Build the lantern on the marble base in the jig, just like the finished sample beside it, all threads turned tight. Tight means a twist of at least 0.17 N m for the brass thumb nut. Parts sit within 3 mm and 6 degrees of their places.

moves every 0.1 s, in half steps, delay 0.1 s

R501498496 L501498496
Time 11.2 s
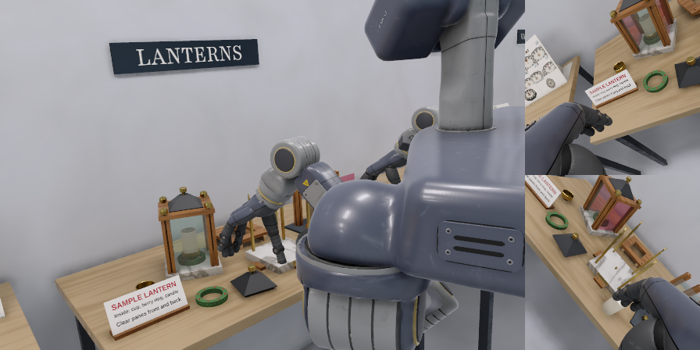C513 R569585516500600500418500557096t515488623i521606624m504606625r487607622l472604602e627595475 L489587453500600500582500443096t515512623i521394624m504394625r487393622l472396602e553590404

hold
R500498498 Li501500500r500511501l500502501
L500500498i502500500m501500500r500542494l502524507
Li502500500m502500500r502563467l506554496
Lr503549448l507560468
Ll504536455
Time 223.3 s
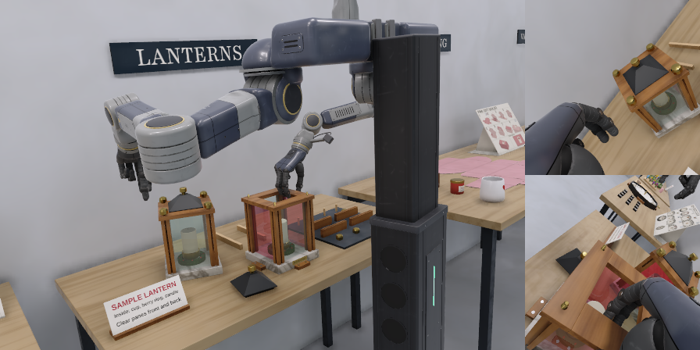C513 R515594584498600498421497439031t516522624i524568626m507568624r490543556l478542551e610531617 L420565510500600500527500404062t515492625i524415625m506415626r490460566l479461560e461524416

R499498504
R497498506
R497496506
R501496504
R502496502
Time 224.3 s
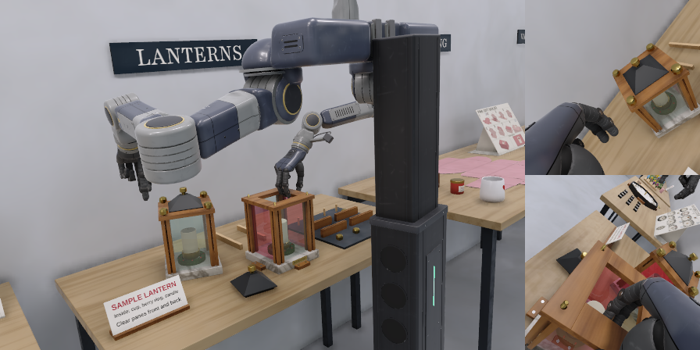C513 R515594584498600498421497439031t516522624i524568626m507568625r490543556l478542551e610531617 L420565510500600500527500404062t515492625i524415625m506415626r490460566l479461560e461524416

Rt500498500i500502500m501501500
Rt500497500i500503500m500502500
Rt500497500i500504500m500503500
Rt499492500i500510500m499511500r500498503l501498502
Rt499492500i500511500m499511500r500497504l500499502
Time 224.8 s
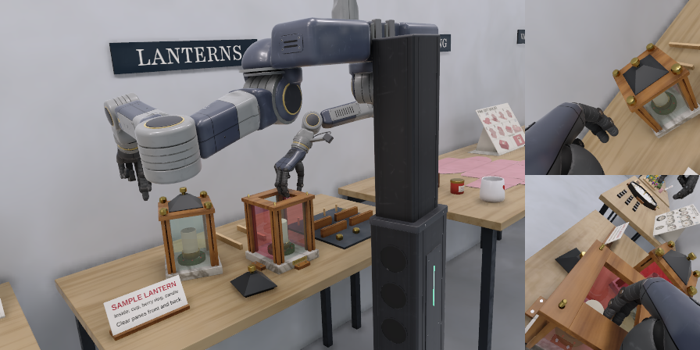C513 R515594585498600498421497439040t517517625i524573626m508572625r490543556l478542551e610531617 L420565510500600500527500404062t515492625i524415625m506415626r490460566l479461560e461524416

Rr500498506l500498505
Rt499498500i499503500l500499504
hold
Rr500500502l500500502
Rt500501500r500500502
Rr500500502l501500502
R502498498r500500502
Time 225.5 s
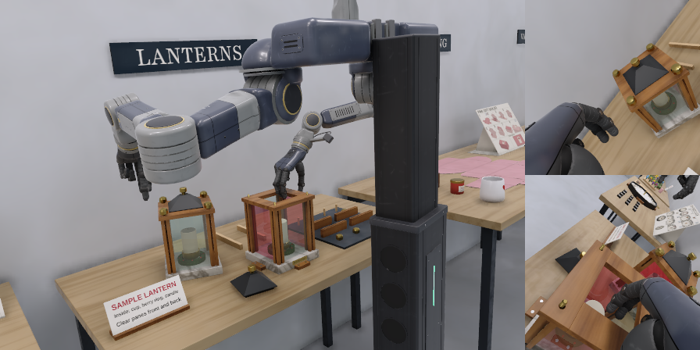C513 R515594585498600498421497439056t515511625i523583626m507582625r490540564l478539558e610531617 L420565510500600500527500404062t515492625i524415625m506415626r490460566l479461560e461524416

R502480498
R502458500l500500501
R504458503
R507472507
R516484516500504500500
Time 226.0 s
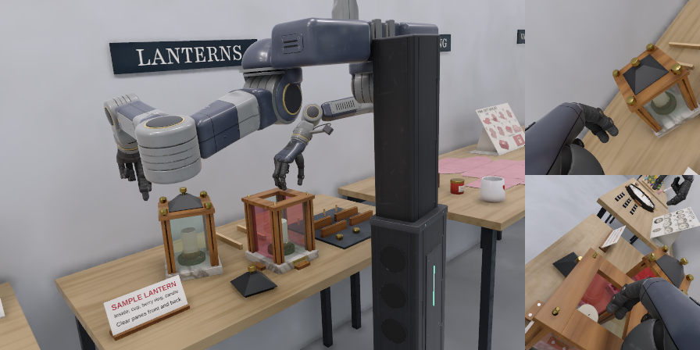C513 R515586585498600498421497439056t515511625i523583626m507582625r490540566l479539559e611529618 L420565510500600500527500404062t515492625i524415625m506415626r490460566l479461560e461524416

R522490527500506500500
R532500543500508500500e535488479
R546510561500512498500e547494468
R555516572500514498500e548504460
R558522579502514500500e544508458
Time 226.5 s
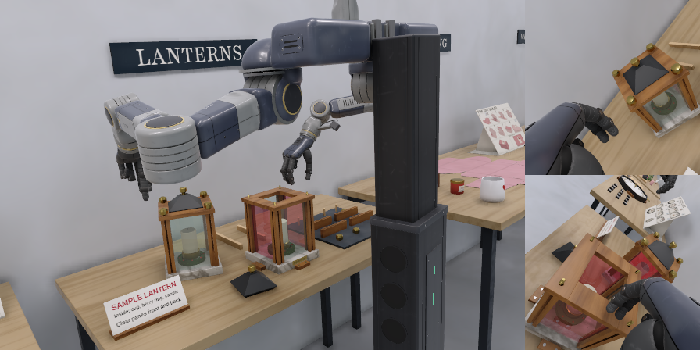C513 R524586597498600499416498446056t515511625i523583626m507582625r490540566l479539559e620527612 L420565510500600500527500404062t515492625i524415625m506415626r490460566l479461560e461525416

R558528581502514500500e538510461
R558532579500514498500e529512468
R558532579500514498500e522512473
R558534577500516498500e515516476
R556534576502516500500e511518479
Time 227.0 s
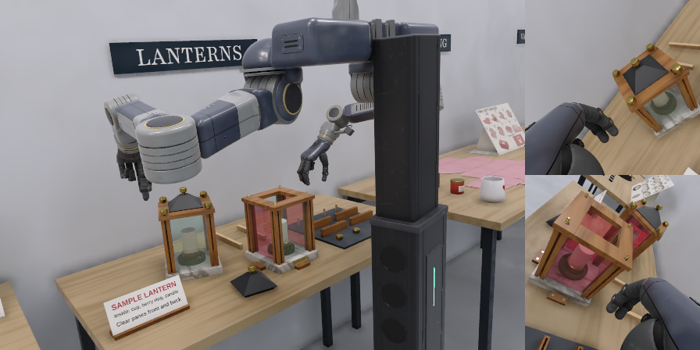C513 R540595620498600499409498458056t515511625i523583626m507582625r490540566l479539559e630530602 L420565510500600500527500404062t515492625i524415625m506415626r490460566l479461560e461524416

R556534576502514500500e504516488
R556536576500514498500e496516497
R556540576500514498500e492520501
R554542576502514498500e489518505
R552544574502514498500e484518510
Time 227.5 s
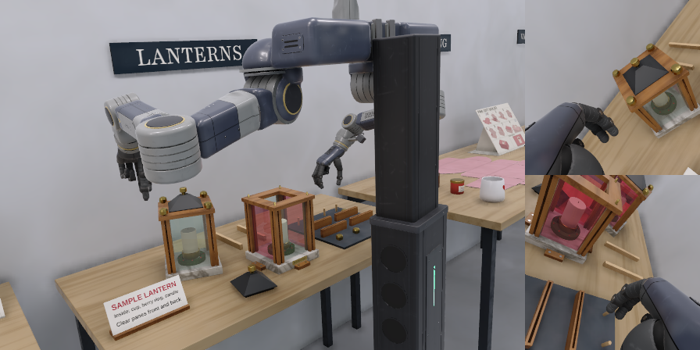C513 R555605641499600499404499471056t515511625i523583626m507582625r490540566l479539559e631535598 L420565510500600500527500404062t515492625i524415625m506415626r490460566l479461560e461525416

R551546572502514498500e478522513
R549550567500512500500e472524516
R543552556500510500500e469522518
R534550545502510498500
R526544534502508498500
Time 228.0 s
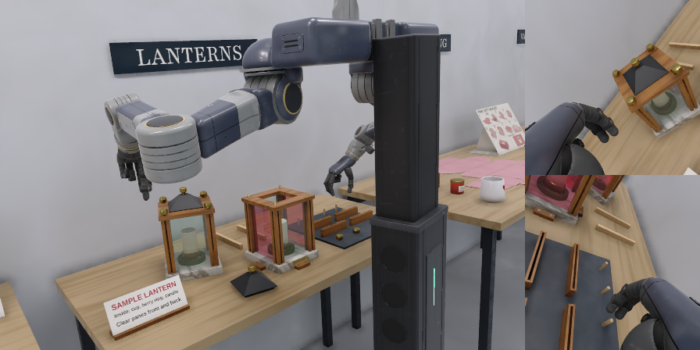C513 R568619659499600500402499482056t515511625i523583626m507582625r490540566l479539559e624541603 L421565510500600500527500404062t515492625i524415625m506415626r490460566l479461560e461524416

R519540521
R511536512
R505534507502502498500
R504522503
hold
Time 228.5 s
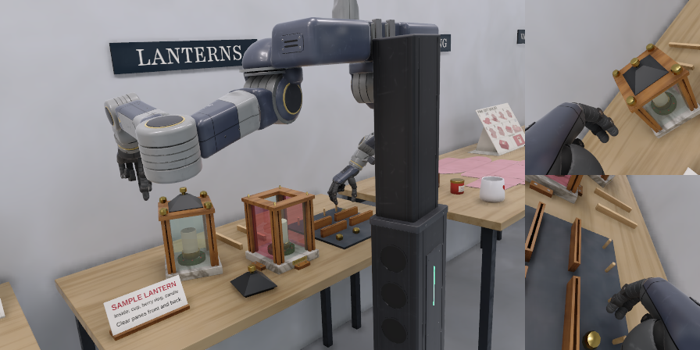C513 R571630664500600500401500485056t515511625i523583626m507582625r490540566l479539559e617547605 L420565510500600500527500404062t515492625i524415625m506415626r490460566l479461560e461524416

R500498498500500500500
hold
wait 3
R498498500
hold
R500498498
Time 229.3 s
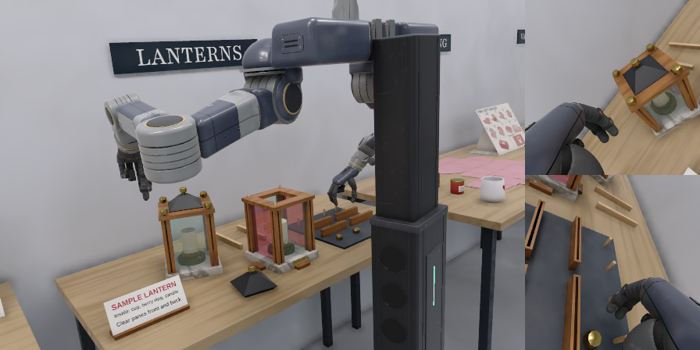C513 R571630664500600500401500485056t515511625i523583626m507582625r490540566l479539559e616548606 L421565510500600500527500404062t515492625i524415625m506415626r490460566l479461560e461524416

hold
hold
R503514496t500506500i500494500m499494500
R503530494t500512500i500489500m499489500
R501534494t500501500i500500499m500499500
R502530498t500506499i500498499m500498499r500500499l500500499e481510507
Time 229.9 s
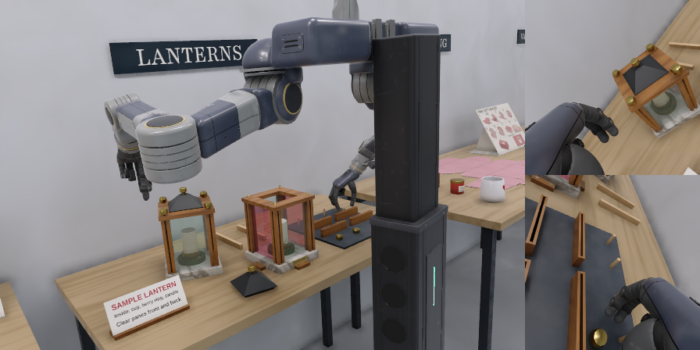C513 R571634664500600500401500485041t515519625i523575626m506574625r490540566l479539559e615549605 L421565510500600500527500404062t515492625i524415625m506415626r490460566l479461560e461524416

R502524498t500502500i500495500m500496500r499500500l500499500e483506508
R502518498t500504500i500496500m500496500e487506506
R500510498t500502500i500496500m500497500r500500501
Rt500504500i500499500r501500500l501500500
Rt500508498i500497499m500497499r500501498l501501498
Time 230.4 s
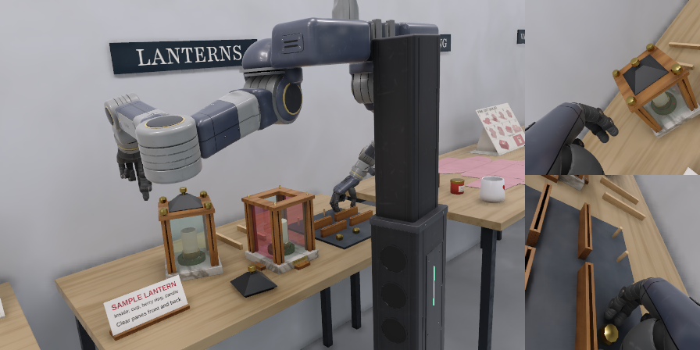C513 R571640664500600500401500485035t515522624i523572625m506572625r490540566l478539560e611551607 L420565510500600500527500404062t515492625i524415625m506415626r490460566l479461560e461525416

Rt501512498i500495499m500495499r500500497l501500497
Rt500502501i500497501m500497501r500500501l500500501
Rt499499501i500498501m500497501
Rt499500501i500497501m500497501
Rt500504500i500494500m500495500
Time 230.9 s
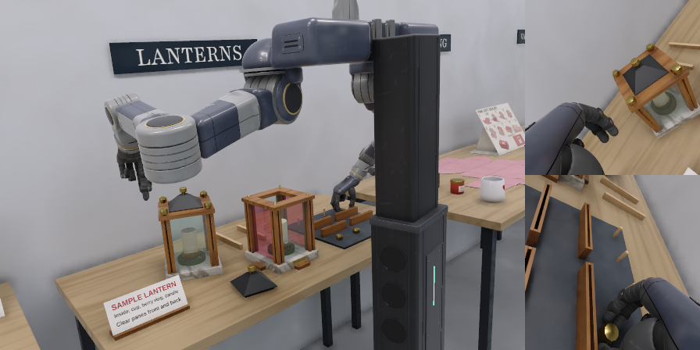C513 R571640664500600500401500485024t515528624i523567626m506567625r490540566l479539560e611551607 L420565510500600500527500404062t515492625i524415625m506415626r490460566l479461560e461524416

Rt500504500i500494500m500495500
Rt500499500i500493500m500500499
Rt500504499i500498499m500499499r500500499l500500499
Rt501510497i500497498m500497498r500500497l500500498
R500496498t501511497l501500497
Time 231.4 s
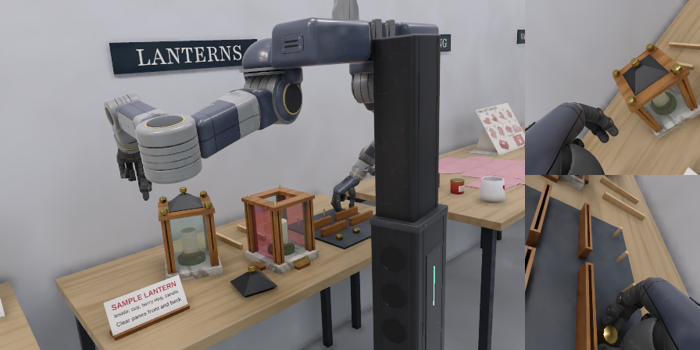C513 R571640664500600500401500485019t515529625i524562626m506564625r490540566l479539559e611551607 L420565510500600500527500404062t515492625i524415625m506415626r490460566l479461560e461524416

R500484498t501507498m500497499r500500497
R500470498t501507498i499496499m500496499r500500497l501501497
R500458498r500500497
R500450498t501508498r500500497l500500498
R497452494i499495499r500500497l500500498
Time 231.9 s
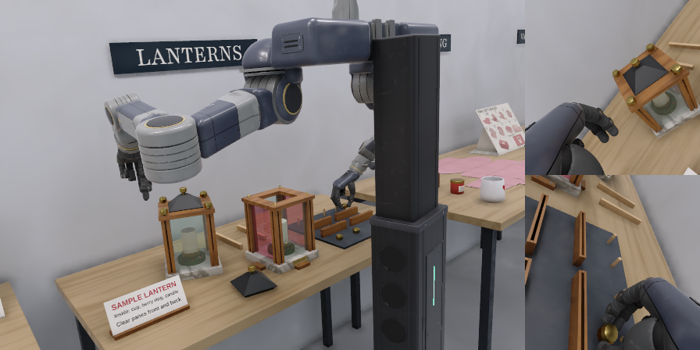C513 R571633664500600500401500486018t515531624i524563625m506564625r490540561l479540555e615549605 L421565510500600500527500404062t515492625i524415625m506415626r490460566l479461560e461524416

R488456486500498502500l500500498e525478493
R475456474500496502500t501510497i499494498m500495498r500501498l500501498e527476492
R461450460498494500500
R449446449500492500500r499501498l500501499
R440446439500492500500l500501499
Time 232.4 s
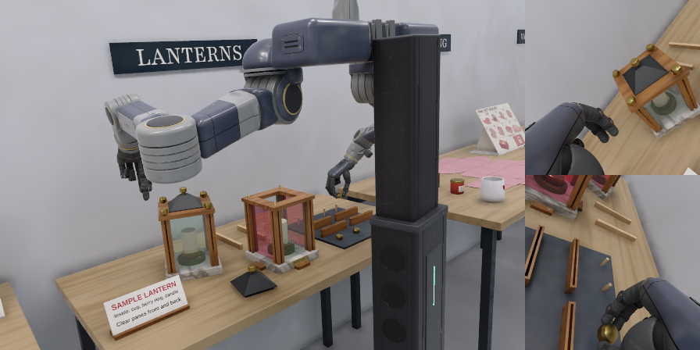C513 R564620657500600500402500482017t515531624i524563625m506564625r490541558l479541552e623543603 L421564510500600500527500404062t515492625i524415625m506415626r490460566l479461560e461525416

R436448435500492500500e519474495
R434450434500490502500r500502499l500501499e512472504
R432452434500490502500e503476508
R430454434498490500500e496480514
R431454432498490500500e491478519
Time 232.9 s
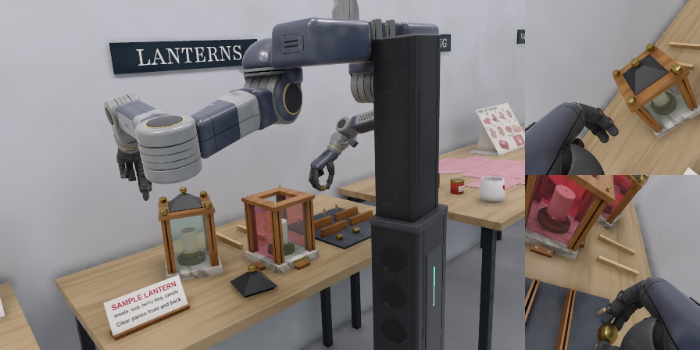C513 R546606640500600500404500473017t515531624i524563625m506564625r490543556l478542551e627536602 L420564510500600500527500404062t515492625i524415625m506415626r490460566l479461560e461524416

R431456432500490502500e487480522
R431456432500490502500e482480526
R433458432500490502500e473476533
R433456432500490502500
R433456432500490500500
